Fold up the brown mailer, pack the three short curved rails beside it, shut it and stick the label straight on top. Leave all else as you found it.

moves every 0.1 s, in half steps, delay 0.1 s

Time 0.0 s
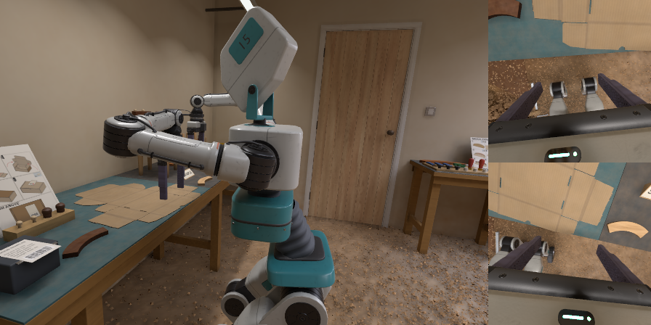C512 R445564565500600500518500598128e518492582 L440580475500600500518500598128e432522401

hold
R500496500 L500496500
R500484500e500484500 L500484500e500484500
R500466500e500466500 L500466500e500466500
R500454500e500456500 L500454500e500456500
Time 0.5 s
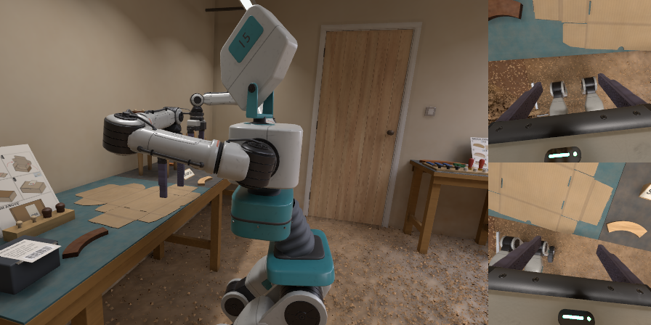C512 R445559565500600500518500598128e518488582 L440576475500600500518500598128e432518401

R500448500e500454498 L500448500e500454500
R500452500e500456498 L500452500e500454500
R500460500e500460500 L500460500e500458500
R500464500e500462500 L500464500e500462500
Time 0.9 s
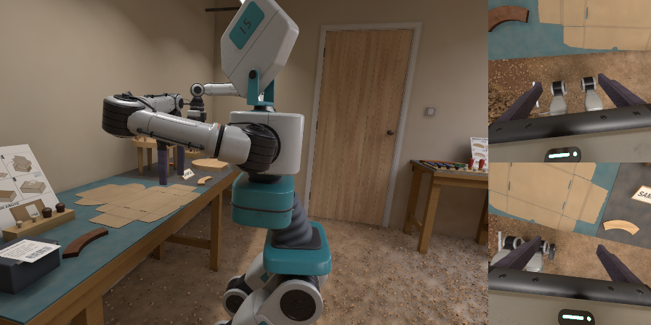C512 R445549565500600500518500598128e518478581 L440565475500600500518500598128e432508401

R500462500e500462500 L500462500e500462500
R500462500e500462500 L500462500e500462500
R500468500e500464502 L500468500e500466500
R500480500e499470504 L500480500e498474500
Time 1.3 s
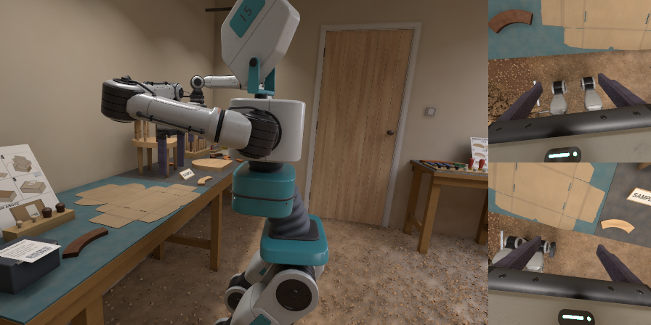C512 R445540565500600500518500598128e518470581 L440557475500600500518500598128e432499401

R500494500
hold
hold
L500498500
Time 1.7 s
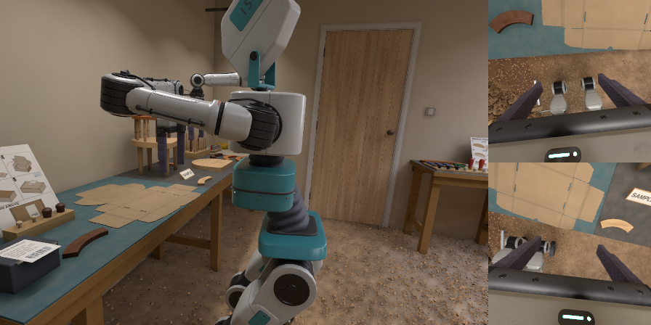C512 R445540565500600500518500598128e518468582 L440557475500600500518500598128e432498401

hold
B503500497
B513500486
B528499471
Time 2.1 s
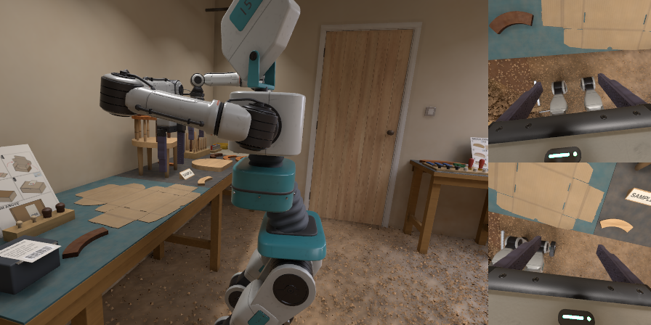C512 R445539566500600500519500598128e518468582 L438556477500600500519500598128e429498403

R497504503 B542498457
L497502503 B551498448
L499500504 B555498444
R502498500 B553498446
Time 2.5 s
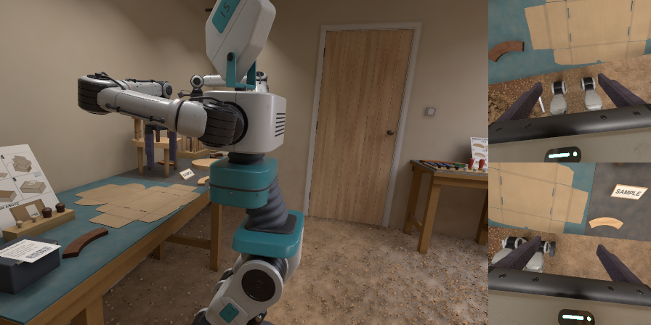C512 R441540584500600500534500594128e516468588 L421556497500600500534500594128e401498425

B546498453
B535498464
B520499479
R500498498 L503498497
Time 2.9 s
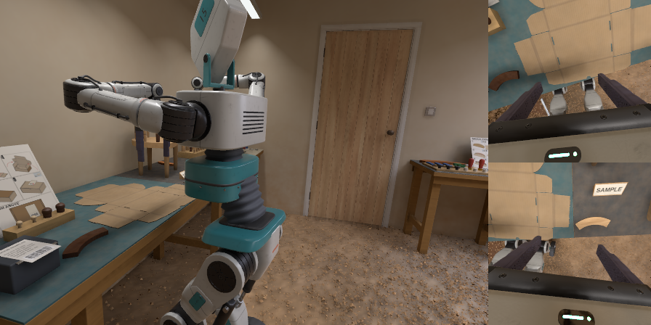C512 R440540598500600499545500590128e516468593 L410557514500600500544500590128e383498444

R499498496 L501498494
hold
R500500500
hold
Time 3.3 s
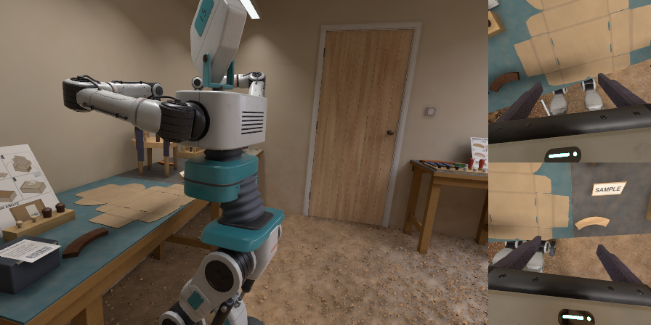C512 R441540597500600500544500590128e516468593 L411556512500600500544500590128e383498443

hold
hold
hold
R503500505500502500500
R510498510502504500500
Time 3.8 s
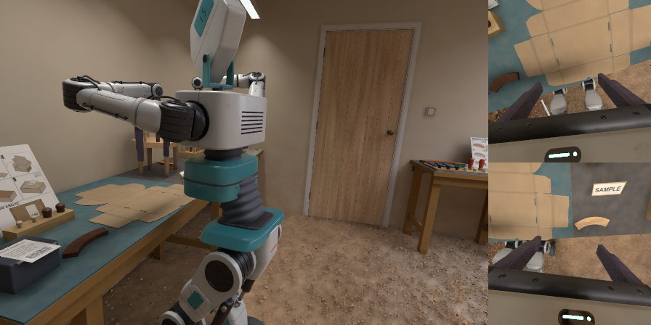C512 R441540598500600500545500589128e516468593 L411556513500600500544500590128e383498443

R515498518502508502500
R520498523502510502500
R525498526502512502500e529504498
R531498529502514502500e533506497
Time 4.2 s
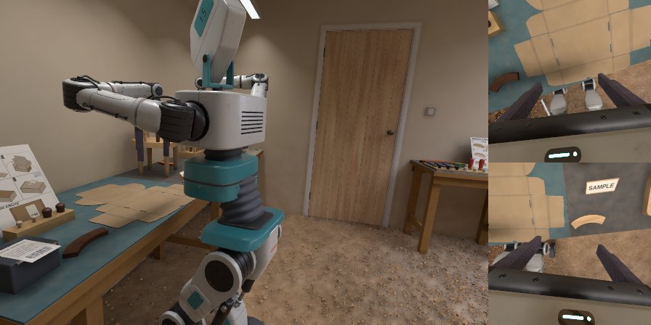C512 R445539602498600501551500586128e521469593 L411556513500600500544500590128e383498443

R534498532502516502500e537512500
R538502533499518504500e541518501
R542508534499518504500e543522501
R544512532499520504500e542528503
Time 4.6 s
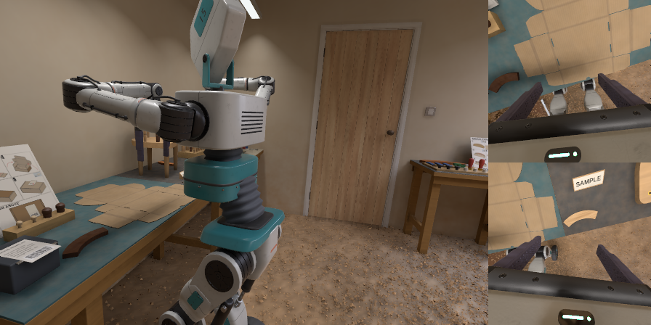C512 R455540610495600501564502577128e531474594 L411556513500600500544500590128e383498443

R543516528497520503500e542534503
R540522523495518503500e540538505
R537528518495518503500
R532532513493518503500
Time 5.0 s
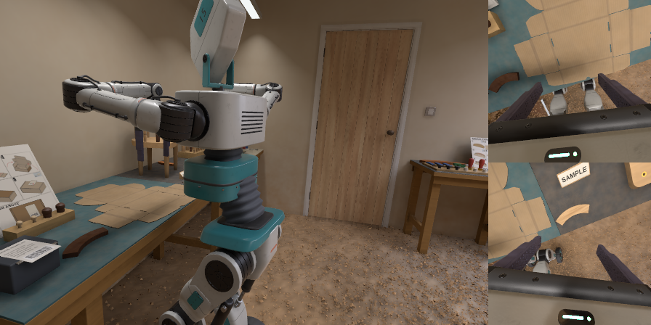C512 R463545615492600499573507568128e540483595 L411556513500600500544500590128e383498443

R525538507493516503500e529554506
R516542499493512503500e523560509
R506544493491510502500e514560511
R497544487491508502500e503560513
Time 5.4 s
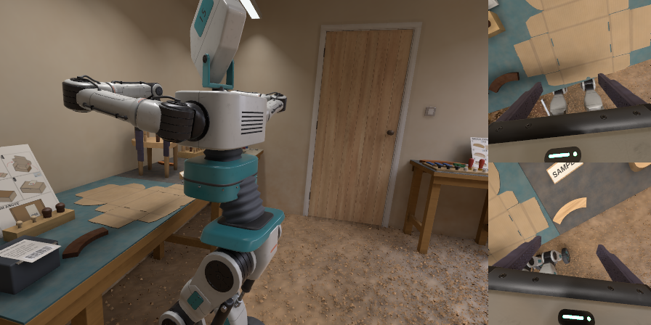C512 R466554615489599493580513559128e545496597 L411556513500600500544500590128e383498443

R486546481491504502500e495562515
R475542476493500503500e486562517
R465538472494498501500e473558519
R460532469496496499500e465552519
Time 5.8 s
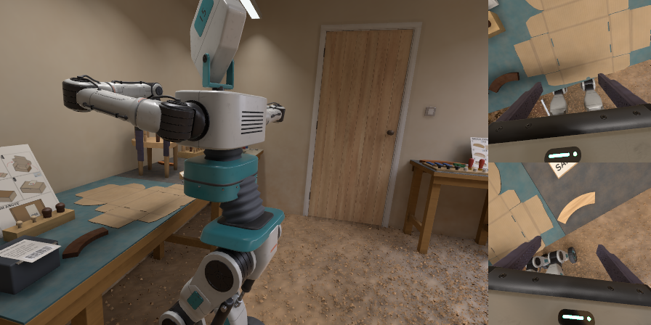C512 R461563610487598488580518557128e542509601 L411557513500600500544500590128e383498443

R454526467500492500500e459544518 Le502498500
R448520466502490500500e453534518
R444512465506488499500e447526519
R446506468509488498500e445516517
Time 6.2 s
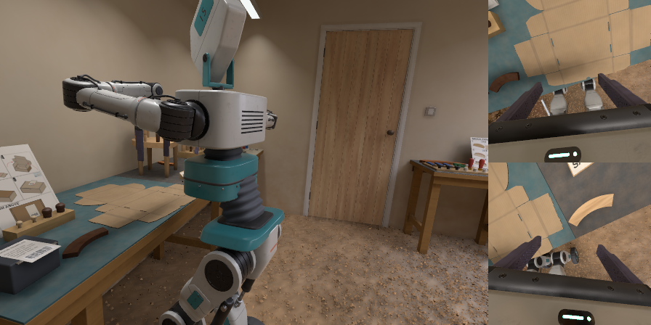C512 R450568602489599488576516563128e531517604 L411557513500600500544500590128e383498443

R449500472513486499500e444504514
R457500480517484498500e446496511
R465500492522482494500e447492509
R469498503524482493500e447486507
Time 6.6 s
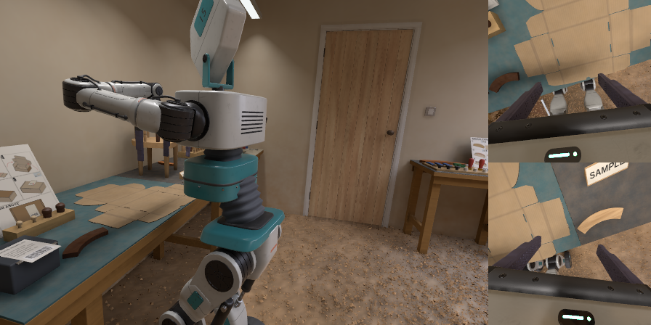C512 R440568598492600500567505574128e518517607 L411556513500600500544500590128e383498443

R472492508526482491500e452478506
R475486513528482492500e454472504
R478482516528484494500e459470499 Le500502500
R480480518528486494500e466470499
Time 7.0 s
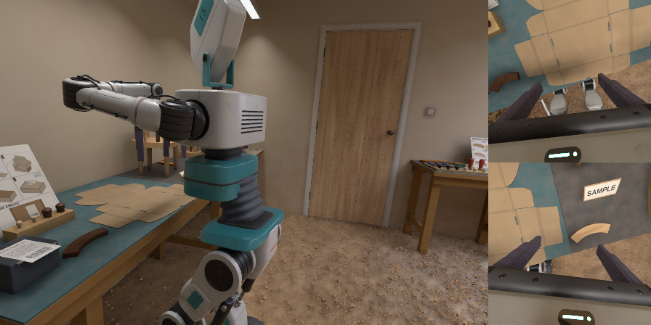C512 R434565601497597523556482581128e507511608 L411557513500600500544500590128e383498443

R482476519528488494500e466466497
R486474519526490495500e474470496
R488474520523492497500e479472495
R490476518521492496500e482474496
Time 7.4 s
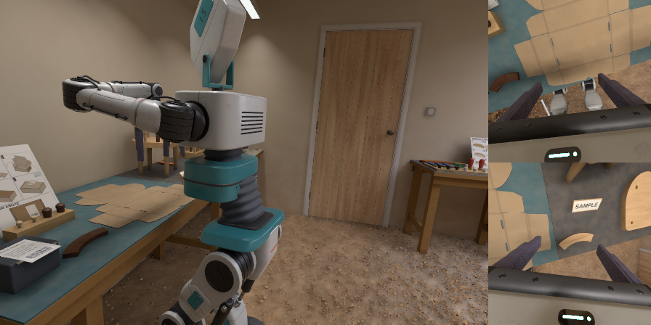C512 R431560605498592540549466580128e501504607 L411556513500600500544500590128e383498443

R490478516517494496500e483474494
R493480513515496497500e487478495
R495482511513498499500e493484496
R498488508508498500500e495488497
